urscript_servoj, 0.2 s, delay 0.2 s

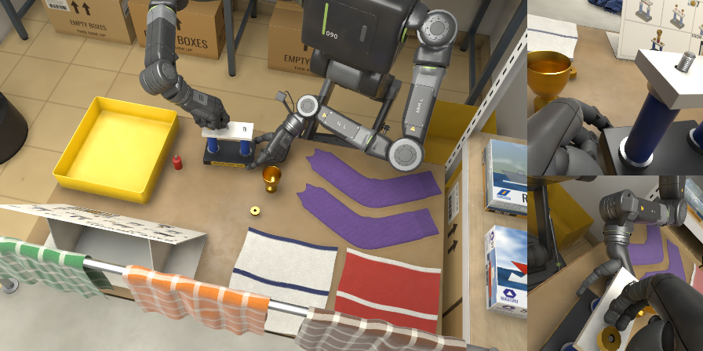R joints 100 48 -103 82 134 -83 -91, 451 -224 152, -1 1 -100, -50 87 1, 30, tips 15 24 124, 24 69 125, 6 70 125, -10 40 66, -21 39 60. L joints 48 15 -91 111 -11 -77 141, 405 -120 18, 31 -70 -64, -91 -40 0, 50, tips 15 -3 125, 16 -92 125, 6 -45 62, -10 -43 56, -22 -42 51. Torso joints 291. Base. Camera 1099 304 1173, -47 -26 -84, -50 87 1
servoj([1.7534, 0.8422, -1.8011, 1.4357, 2.3385, -1.4503, -1.5918]) # right
rq_move(175) # right
set_thumb([0.015, 0.024, 0.124]) # right
set_index([0.024, 0.069, 0.125]) # right
set_middle([0.006, 0.070, 0.125]) # right
set_ring([-0.010, 0.040, 0.066]) # right
set_little([-0.021, 0.039, 0.060]) # right
servoj([0.8463, 0.2572, -1.5809, 1.9301, -0.1950, -1.3494, 2.4642]) # left
rq_move(122) # left
set_thumb([0.015, -0.003, 0.125]) # left
set_index([0.016, -0.092, 0.125]) # left
set_middle([0.006, -0.045, 0.062]) # left
set_ring([-0.010, -0.043, 0.056]) # left
set_little([-0.022, -0.042, 0.051]) # left
set_torso([0.291])
set_base([0.000, 0.000, 0.0000])

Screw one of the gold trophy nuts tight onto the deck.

servoj([1.7562, 0.8430, -1.8027, 1.4428, 2.3290, -1.4445, -1.5882]) # right
rq_move(189) # right
set_thumb([0.015, 0.028, 0.124]) # right
set_index([0.024, 0.065, 0.125]) # right
set_middle([0.006, 0.066, 0.125]) # right
servoj([0.8474, 0.2598, -1.5814, 1.9317, -0.1930, -1.3441, 2.4629]) # left
rq_move(162) # left
set_thumb([0.016, -0.037, 0.121]) # left
set_index([0.018, -0.055, 0.121]) # left
set_little([-0.021, -0.041, 0.052]) # left
